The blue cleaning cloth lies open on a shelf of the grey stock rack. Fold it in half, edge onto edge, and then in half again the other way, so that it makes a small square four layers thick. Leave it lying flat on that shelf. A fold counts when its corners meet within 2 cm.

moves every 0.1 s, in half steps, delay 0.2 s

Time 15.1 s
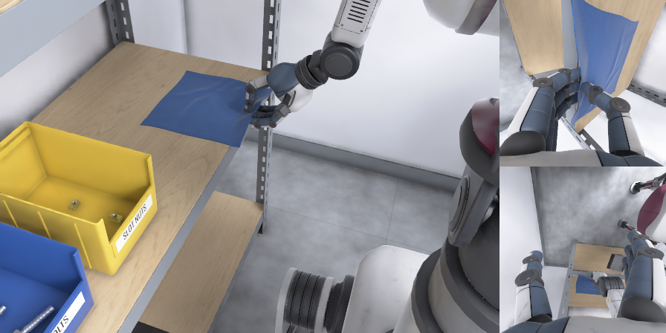C543 R597583453500600500485500401126t500425645i523574647m500574647r477574647e638497391 L503646454437574524431432526000t500506643i523492647m500489647r477492646e548524425

L464466515491500480500
L473478509494500487500
hold
hold
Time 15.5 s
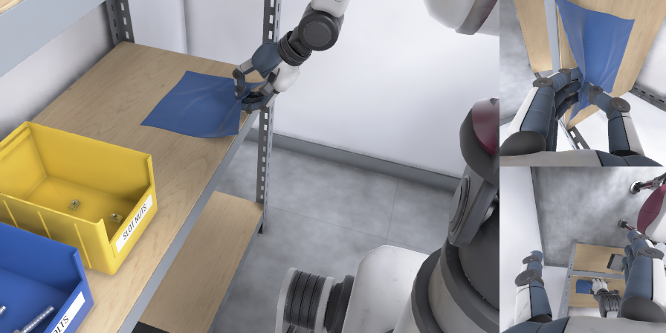C543 R597583453500600500485500401126t500425645i523574647m500574647r477574647e638497391 L497639457446582521424443530000t500506643i523492647m500489647r477492646e542514429

R500500500
hold
hold
hold
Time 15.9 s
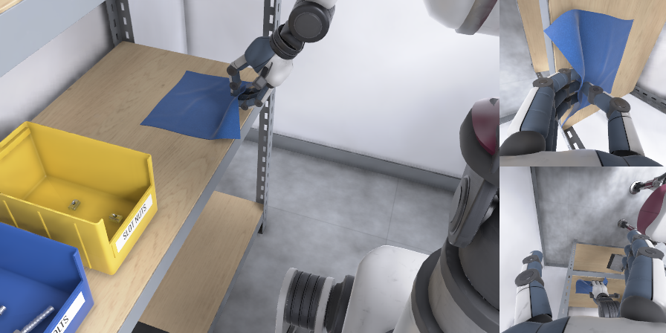C543 R597583453500600499485499401126t500425645i523574647m500574647r477574647e638497391 L496639457447582520423443530000t500506643i523492647m500489647r477492646e542514429

L493502503499500497500
L480506506500500496500e501508498
L465510511501500491500e512520493
L456510512499500487500e518530490
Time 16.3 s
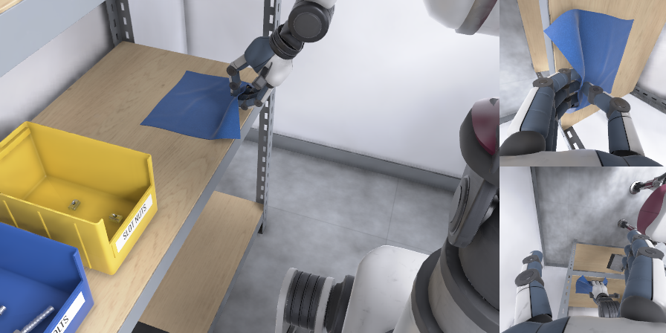C543 R597583453500600500485500401126t500425645i523574647m500574647r477574647e638497391 L495639457448583520423444530000t500506643i523492647m500489647r477492646e542515429

L451504516497500486500e522534488
L456496517494500487500e524536485
L468488517494500487500e522534483
L477484514493500488500e519528486
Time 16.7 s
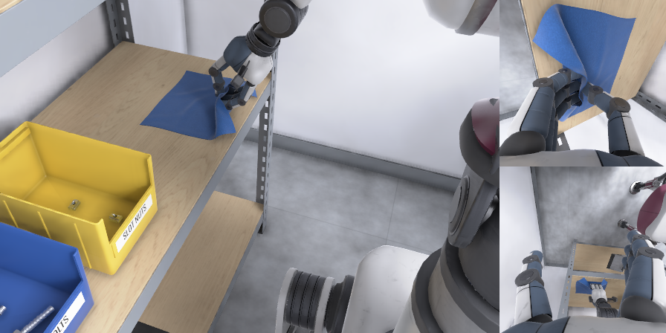C543 R597583453500600499485499401126t500425645i523574647m500574647r477574647e638497391 L486640460455588519418452530000t500506643i523492647m500489647r477492646e546522426

L486488510495500492500e512520489
L495494504497500498500e507510493
Le502502497
hold
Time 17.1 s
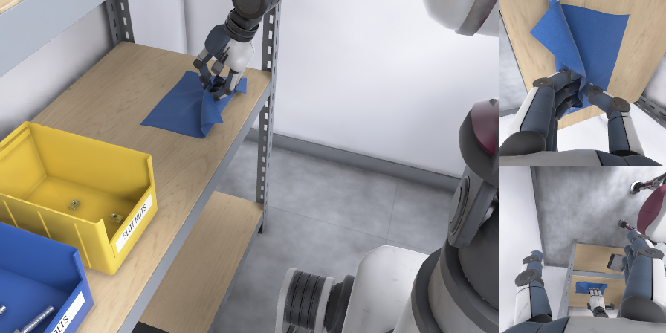C543 R597583453500600499485499401126t500425645i523574647m500574647r477574647e638497391 L482638463462591515415459532000t500506643i523492647m500489647r477492646e549526424

hold
hold
hold
hold
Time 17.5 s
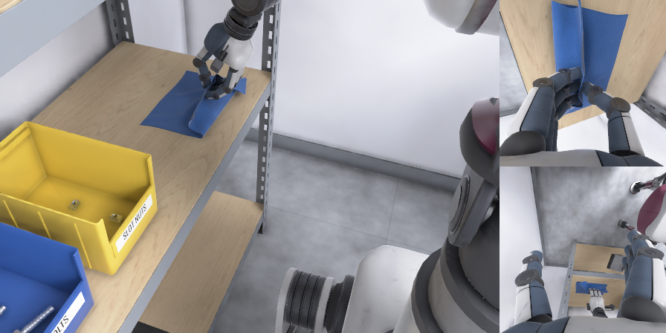C543 R597583453500600499485499401126t500425645i523574647m500574647r477574647e638497391 L482638462462591514415459533000t500506643i523492647m500489647r477492646e549526424

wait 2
L497500501
L487502501499498497500e497512501
L470504502500496496500e492530497
L455504507499494494500e487546494
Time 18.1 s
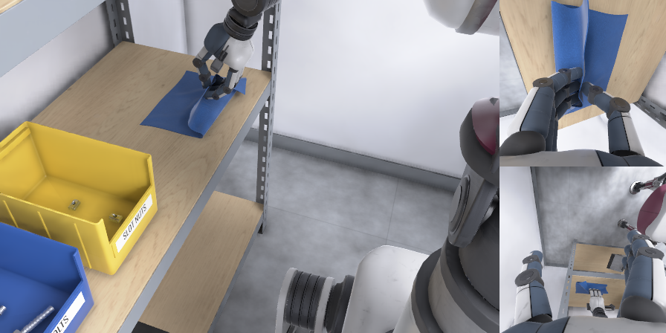C543 R597583453500600500485500401126t500425645i523574647m500574647r477574647e638497391 L481638463462591514415459532000t500506643i523492647m500489647r477492646e548527424

L448502512498494492500e480560490
L453500515498496489500e477570483
L465500518497500486500e475572479
L482500517497504486500e476566478
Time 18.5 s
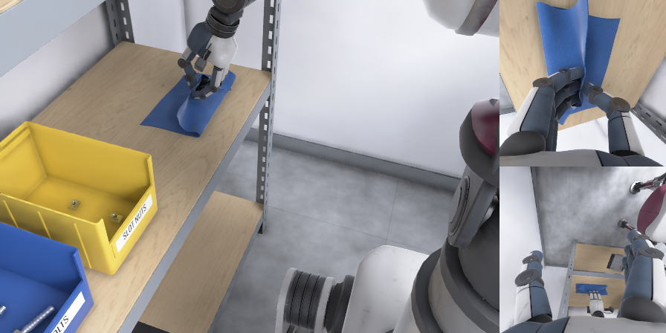C543 R597583453500600500485500401126t500425645i523574647m500574647r477574647e638497391 L471638464466593512411464529000t500506643i523492647m500489647r477492646e544539422

L494502513496508488500e482554479
L502502508496508491500e486538484
hold
hold
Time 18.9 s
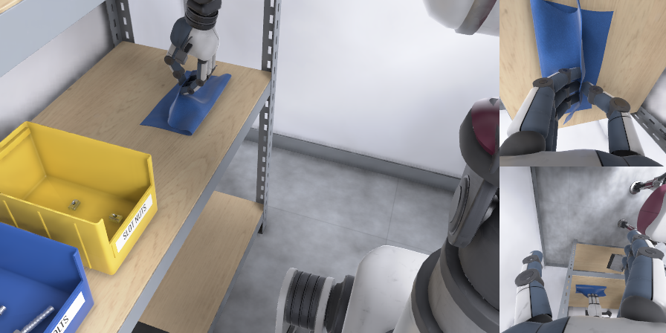C543 R597583453500600499485499401126t500425645i523574647m500574647r477574647e638497391 L468639467476597509409474533000t500506643i523492647m500489647r477492646e540551417

L500498500500500500500
hold
hold
hold
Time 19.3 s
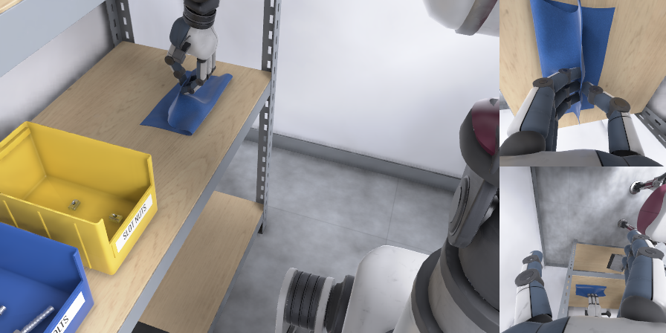C543 R597583453500600500485500401126t500425645i523574647m500574647r477574647e638497391 L469639468477597509409475534000t500506643i523492647m500489647r477492646e540551417

hold
hold
L475500510499500494500
L455502519495500490500
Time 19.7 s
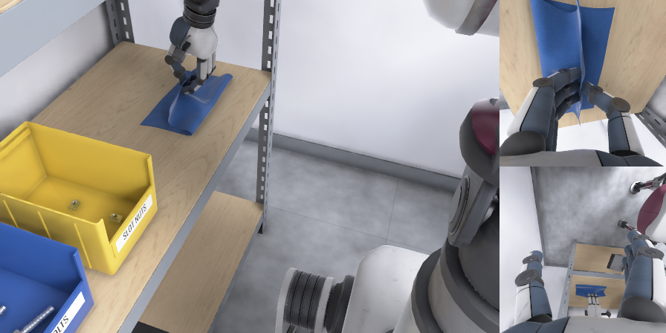C543 R597583453500600499485499401126t500425645i523574647m500574647r477574647e638497391 L469638467477597509409475534000t500506643i523492647m500489647r477492646e540551417

L460516515494500487500
L479526508496500488500
L487530506496500488500
L488530504496500488500
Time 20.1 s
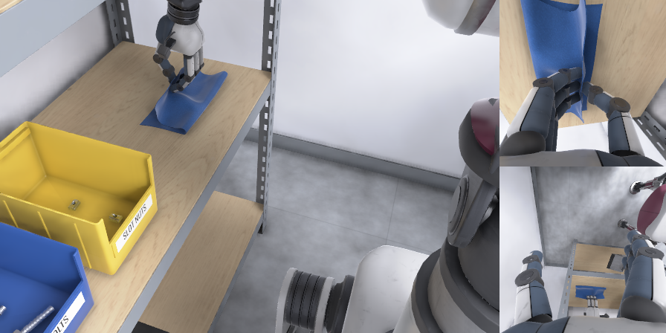C543 R597583453500600500485500401126t500425645i523574647m500574647r477574647e638497391 L462641470484599506408483535000t500506643i523492647m500489647r477492646e527552421

L492520502
L497506501
hold
hold
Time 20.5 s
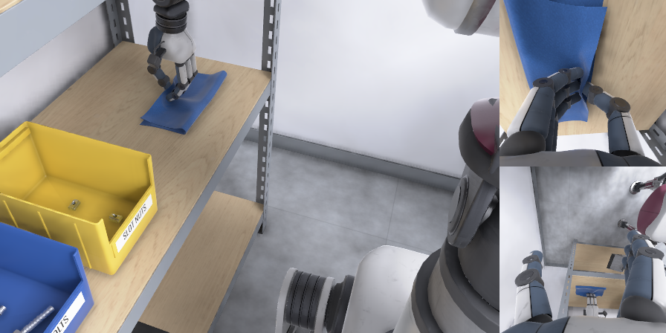C543 R597583453500600500485500401126t500425645i523574647m500574647r477574647e638497391 L460646471490599503407490536000t500506643i523492647m500489647r477492646e520553422

hold
hold
Lt500512502
Lt500515502
Lt500522505
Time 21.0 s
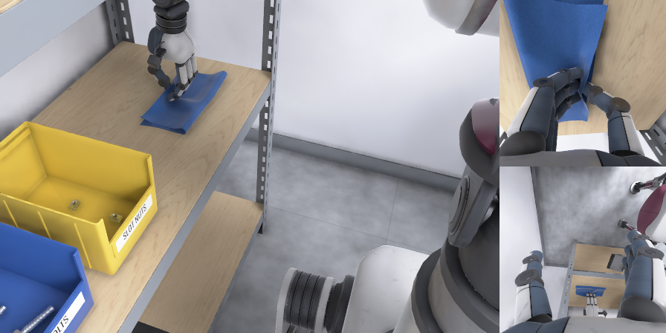C543 R597583453500600500485499401126t500425645i523574647m500574647r477574647e638497391 L460646471490599504407490535000t500506643i523492647m500489647r477492646e520553422

Lt500523504
Lt500523503
Lt500523501
Lt500523499
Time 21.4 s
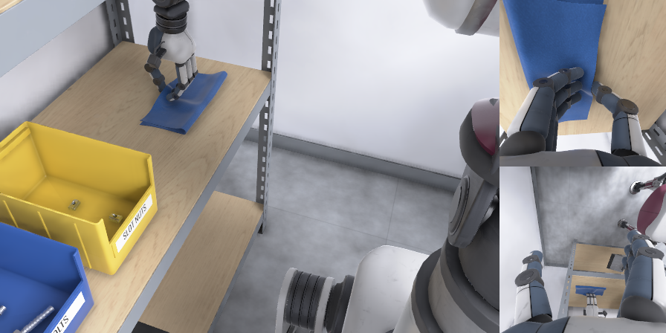C543 R597583453500600499485499401126t500425645i523574647m500574647r477574647e638497391 L460646471490599504407490535019t500528648i523492647m500492647r477492646e520553422

Lt500523498
Lt500521497
Lt500516497
Lt500513498
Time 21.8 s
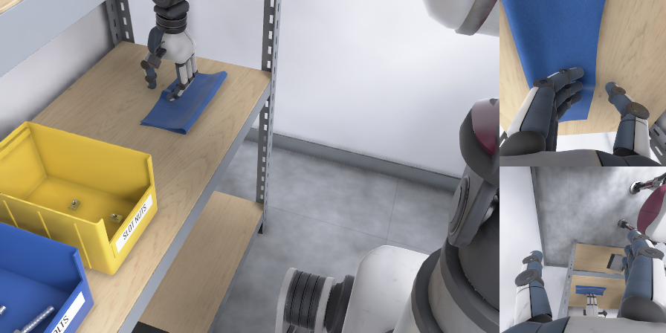C543 R597583453500600499485499401126t500425645i523574647m500574647r477574647e638497391 L460646471490599504407490535044t500553648i523492647m500492647r477492646e520553422

hold
L500498500500502500500
L501482498500508500500
L502466497501520498500
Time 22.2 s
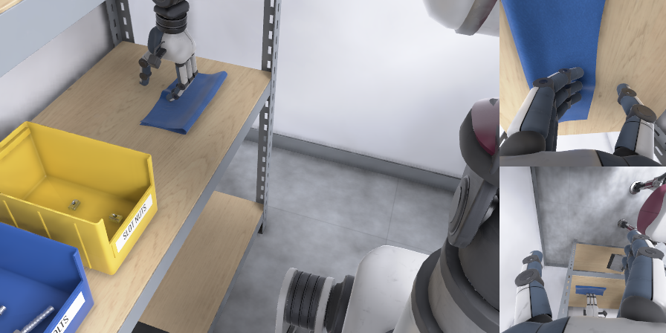C543 R597583453500600500485499401126t500425645i523574647m500574647r477574647e638497391 L460646471490599504407490536058t500567645i523492647m500492647r477492646e520553422

L504474490503542499500e525500495
L504492486502562501500
L506502483502572501500
L505502484503574502500
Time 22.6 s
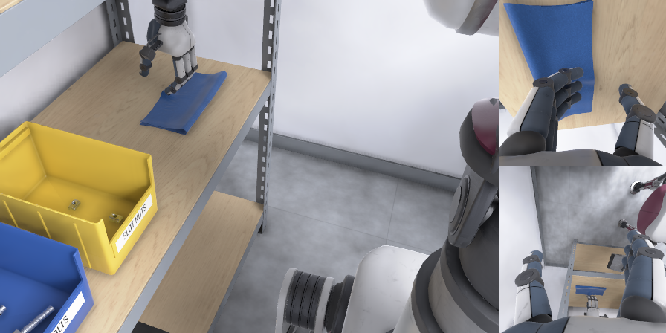C543 R597583453500600499485499401126t500425645i523574647m500574647r477574647e638497391 L460641469492599507418489556060t500569645i523492647m500492647r477492646e525553421

L505500484503576502500
L504500483503576502500
L504502483502574501500e502526482
L505502484502574501500e499528480
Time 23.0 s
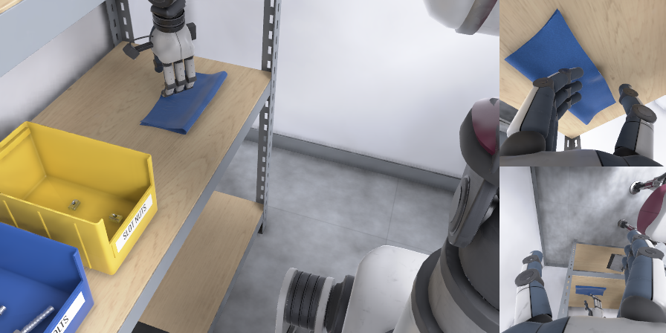C543 R597583453500600499485499401126t500425645i523574647m500574647r477574647e638497391 L462641466496599513460487591060t500569645i523492647m500492647r477492646e527556418

L505504484503572502500
L504506486504564500500
L502514489503548499500
L499520494500532500500
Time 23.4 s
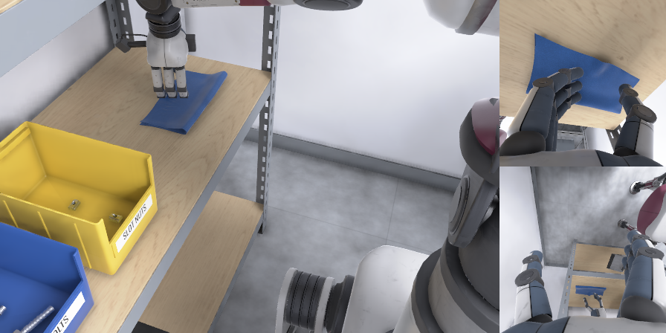C543 R597583453500600500485500401126t500425645i523574647m500574647r477574647e638497391 L463641463502599515513485598060t500569645i523492647m500492647r477492646e527562414

L501528498500516500500
L501530498
L501520498
L500508500500500500500
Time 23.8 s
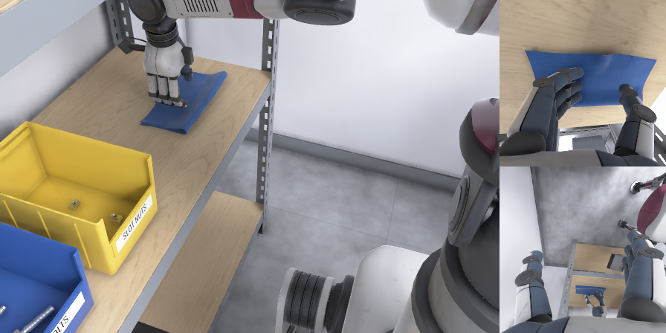C543 R597583453500600500485499401126t500425645i523574647m500574647r477574647e638497391 L463646462505599515532484593060t500569645i523492647m500492647r477492646e524565412

L500504500
hold
L502504501500496500500
L513504501500478500500
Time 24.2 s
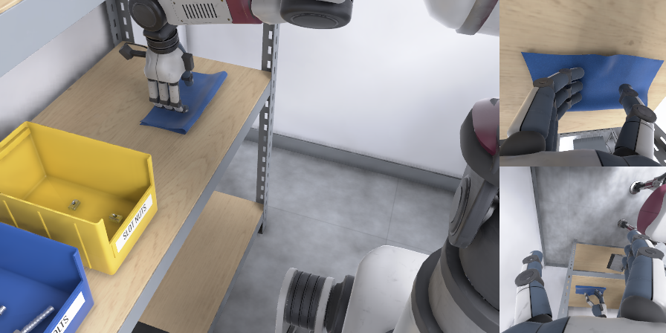C543 R597583453500600500485500401126t500425645i523574647m500574647r477574647e638497391 L463648462505599515533484593059t500569645i523493646m500493646r477493646e524565412

L528504501500460500500
L535502501500452500500
L535502501500448500500
L533504500500448500500
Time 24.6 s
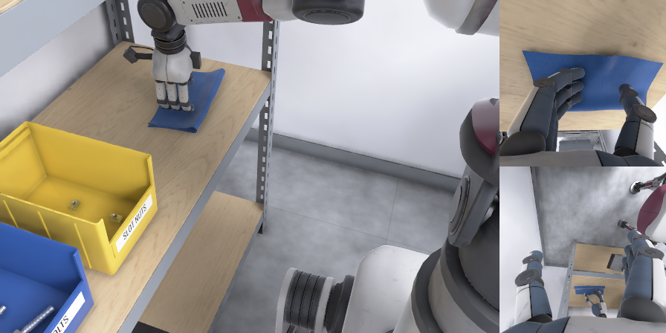C543 R597583453500600499485499401126t500425645i523574647m500574647r477574647e638497391 L468648462501599516509484598058t500569645i523493646m500493646r477493646e530562413

L535504501500448500500
L536502499498448499500e537486498
L536502499498448499500
L533502500500448500500
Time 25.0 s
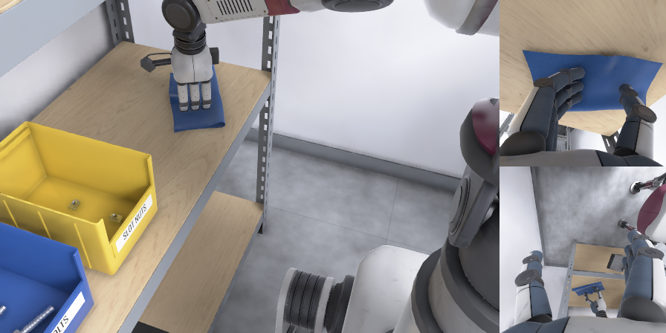C543 R597583453500600499485499401126t500425645i523574647m500574647r477574647e638497391 L474648462496599516472484595058t500569645i523493646m500493646r477493646e538559413

L532502502500448500500
L533502500500450500500
L533504500500450500500
L533502500498450499500
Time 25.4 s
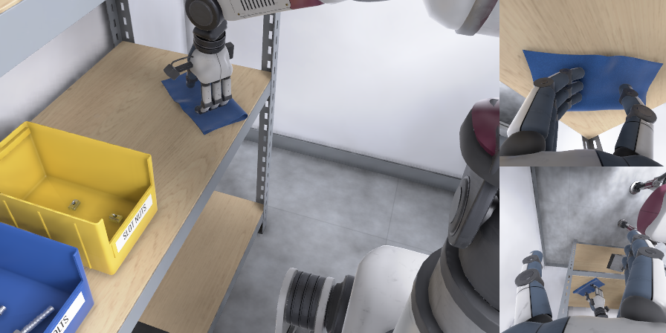C543 R597583453500600500485500401126t500425645i523574647m500574647r477574647e638497391 L481648462490599513439484577058t500569645i523493646m500493646r477493646e545554413

L533502500498448499500
L534502503500448500500
L531502501500452500500
L519502500500470500500
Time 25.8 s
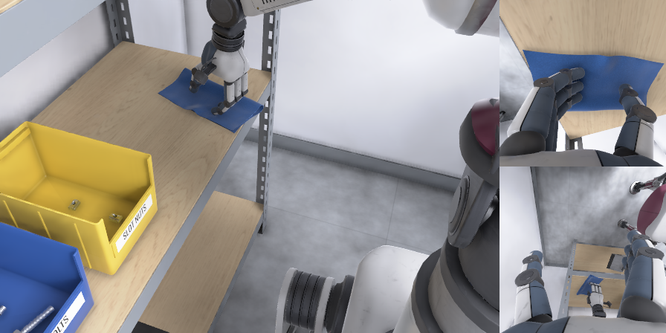C543 R597583453500600500485500401126t500425645i523574647m500574647r477574647e638497391 L488648462486599508414484549058t500569645i523494646m500493646r477493646e549550414

L507498500
L502480501e508494498
L500460500e514484500
L498450499
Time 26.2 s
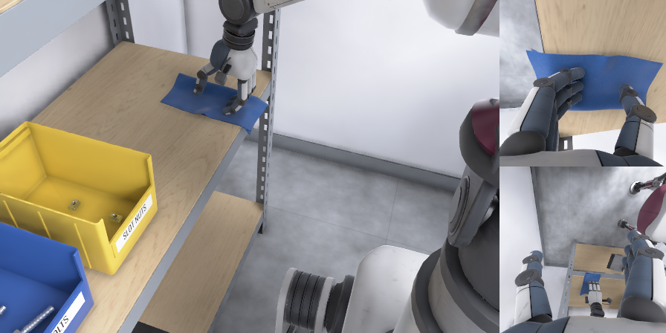C543 R597583453500600499485499401126t500425645i523574647m500574647r477574647e638497391 L490646462485599507409484537059t500569645i523493646m500493646r477493646e551548414

L500452500e515466510
L500472500e508474510
hold
hold
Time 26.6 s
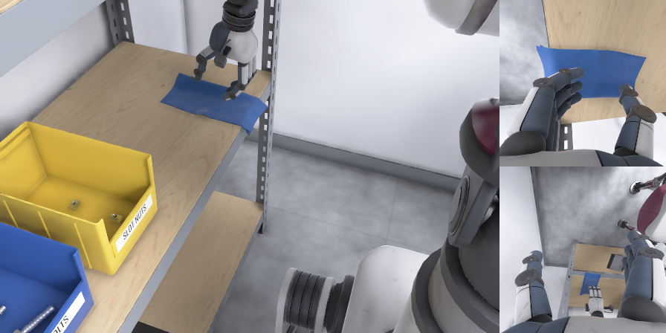C543 R597583453500600499485499401126t500425645i523574647m500574647r477574647e638497391 L490637462485599507409484537059t500569645i523492646m500492646r477492646e554542415

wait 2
L499502502
L496506502503500502500e500492504
L495510504508498505500e499482509
L494514506512498510500e501474510
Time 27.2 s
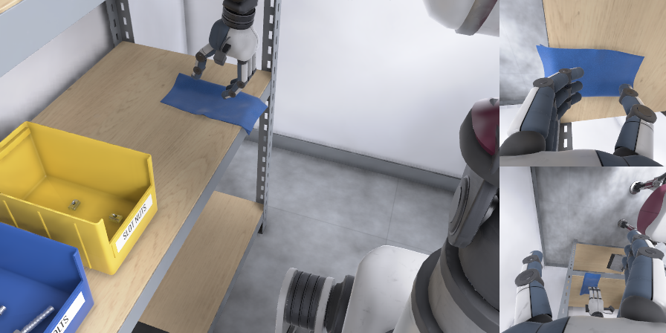C543 R597583453500600500485500401126t500425645i523574647m500574647r477574647e638497391 L490638462485599507409483537059t500569645i523492646m500492646r477492646e554541415

L498516503513498513500e501468513
L503518499514496516500e502462515
L511514498514496519500e501454517
L521510492513496520500e502450515
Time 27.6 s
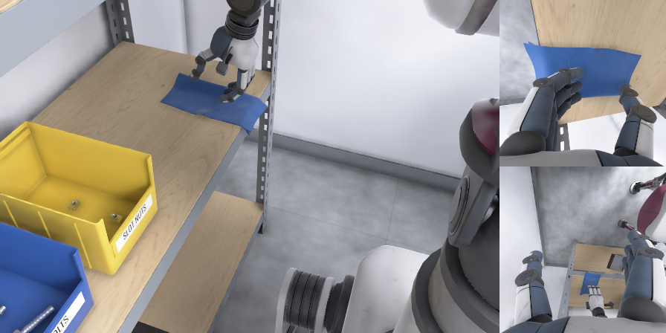C543 R597583453500600499485499401126t500425645i523574647m500574647r477574647e638497391 L489641463476596516410471533059t500569645i523492646m500492646r477492646e554534418

L535502487509496523500e500446514
L545496481505496522500e501444513
L553488480503498521500
L557480477499498521500
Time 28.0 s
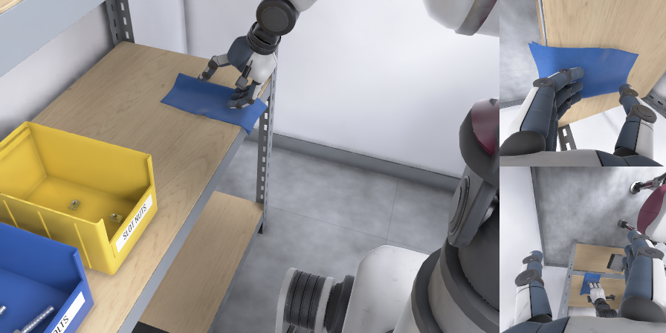C543 R597583453500600500485500401126t500425645i523574647m500574647r477574647e638497391 L496642461460589523415455528059t500569645i523492646m500492646r477492646e554523421

L557474477497500519500
L550474482496500514500
L540478483495500511500
L527482491497500508500e497480501
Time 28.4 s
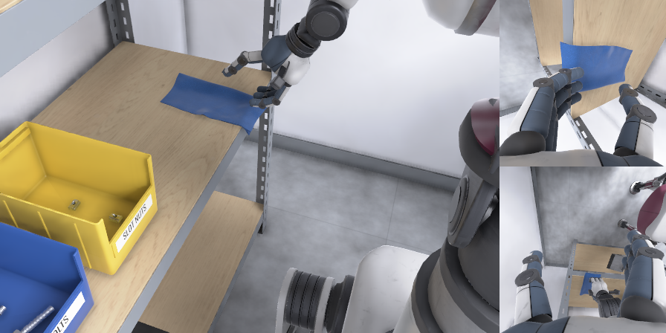C543 R597583453500600499485499401126t500425645i523574647m500574647r477574647e638497391 L508637456448583522422444528059t500569645i523492646m500492646r477492646e554513423

L512492496e496490502
hold
hold
hold
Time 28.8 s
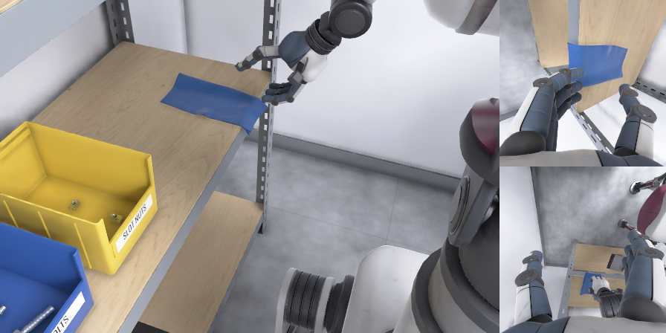C543 R597583453500600499485499401126t500425645i523574647m500574647r477574647e638497391 L511634454446581521424442529059t500569645i523492646m500492646r477492646e554511423

hold
L502542501504500512500
L504584500508500524500
L504598498508500524500
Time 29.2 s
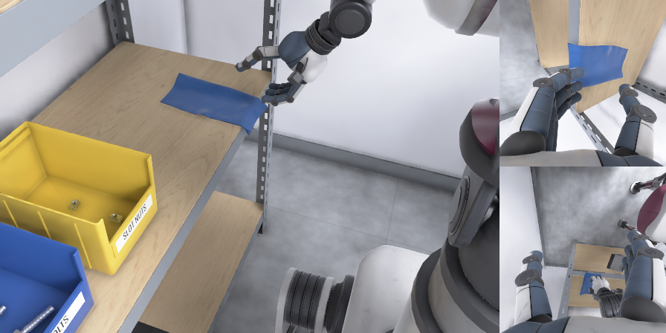C543 R597582453500600500485500401126t500425645i523574647m500574647r477574647e638497391 L511637455443579522426439528059t500569645i523492646m500492646r477492646e554515423

L500588500508502517500
L489568502
L480550506
L471526512
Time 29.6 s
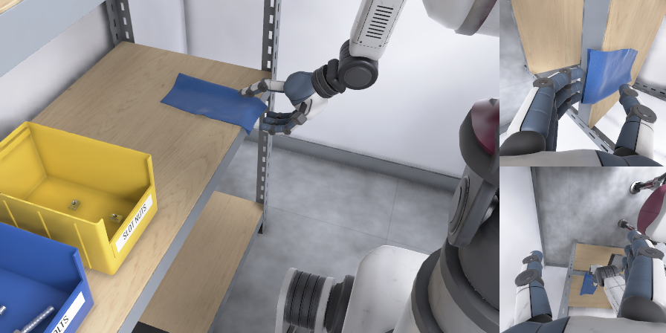C543 R597583453500600500485500401126t500425645i523574647m500574647r477574647e638497391 L511655455433570525435428525059t500569645i523492646m500492646r477492646e552538418

L468506513
L479488510
L493476503500500500500
L503468499
